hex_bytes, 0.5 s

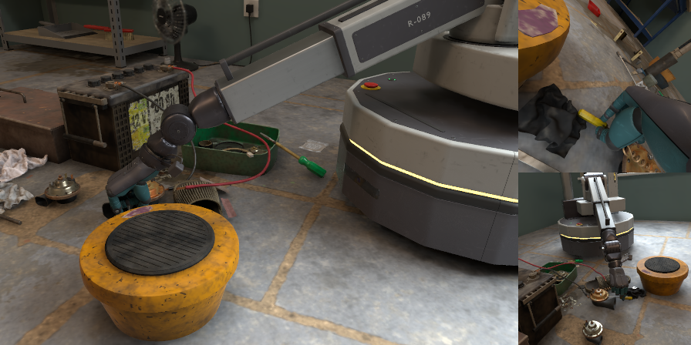R -257 490 746, -2 100 5, -97 0 -26, 0, tips 14 38 122, 16 61 122, 6 33 78, -8 29 69, -16 30 60. Camera 517, 1 45 89, 100 -3 0

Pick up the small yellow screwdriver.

7EC80A59C7FD7FF7E4FF880080080080080080080D7F27BC8038017D87F880F7E1
